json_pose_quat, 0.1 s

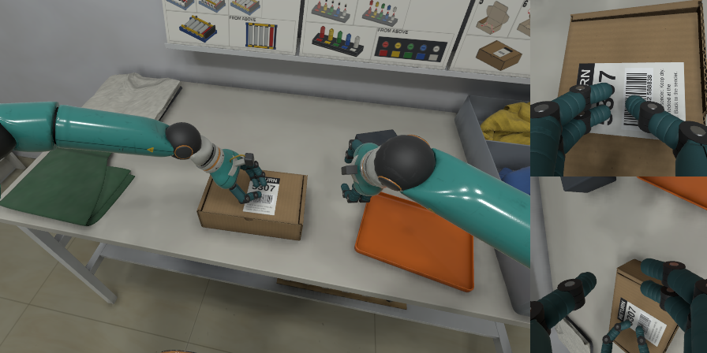R 567 -206 1005, 60 15 -79, -76 -21 -62, 40, tips 0 -29 146, 12 28 147, -12 28 147. L 574 -4 894, 25 -56 -79, -96 -8 -25, 12, tips 0 15 145, 12 -14 147, -12 -15 147. Base. Camera 124 -123 1477, 64 14 -76, 21 -98 -1
{"right": {"position": [0.567, -0.206, 1.005], "rotation": [0.255, -0.750, 0.575, -0.205], "gripper": 0.040, "thumb": [0.000, -0.029, 0.146], "index": [0.012, 0.028, 0.147], "middle": [-0.012, 0.028, 0.147]}, "left": {"position": [0.574, -0.004, 0.894], "rotation": [0.114, 0.669, -0.669, 0.303], "gripper": 0.012, "thumb": [0.000, 0.015, 0.145], "index": [0.012, -0.014, 0.147], "middle": [-0.012, -0.015, 0.147]}, "base": [0.000, 0.000, 0.000]}

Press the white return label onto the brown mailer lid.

{"right": {"position": [0.567, -0.206, 1.006], "gripper": 0.041, "thumb": [0.000, -0.030, 0.146], "index": [0.012, 0.028, 0.146]}, "left": {"position": [0.558, -0.006, 0.904], "rotation": [0.113, 0.669, -0.669, 0.303], "gripper": 0.014, "thumb": [0.000, 0.017, 0.147], "index": [0.012, -0.015, 0.147], "middle": [-0.012, -0.014, 0.147]}}
